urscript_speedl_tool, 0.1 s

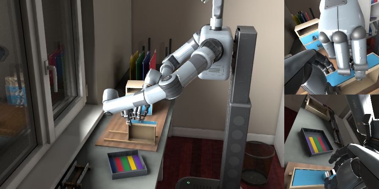R 6 801 1690, -1 100 -1, -65 -2 -76, 31, tips 18 29 122, 27 85 126, 6 69 124, -13 40 60. L -56 837 1697, 33 94 -6, -20 1 -98, 35, tips 17 -21 123, 26 -73 124, 6 -72 124, -14 -43 57. Base. Camera 967, 0 37 93, 100 -1 0

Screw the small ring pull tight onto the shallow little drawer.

speedl(in_tool([0.001, 0.008, 0.004, 0.00, 0.00, 0.00]), a=5) # right
rq_move(135) # right
set_thumb([-0.006, -0.089, 0.013]) # right
set_index([-0.006, -0.021, -0.002]) # right
set_middle([0.000, 0.095, 0.016]) # right
set_ring([0.000, 0.000, 0.041]) # right
speedl(in_tool([0.000, 0.000, 0.000, 0.00, 0.00, 0.00]), a=5) # left
rq_move(201) # left
set_thumb([0.000, 0.000, 0.000]) # left
set_index([0.000, 0.000, 0.000]) # left
set_middle([0.000, 0.000, 0.000]) # left
set_ring([0.000, 0.000, 0.000]) # left
set_base([0.000, 0.000, 0.00])
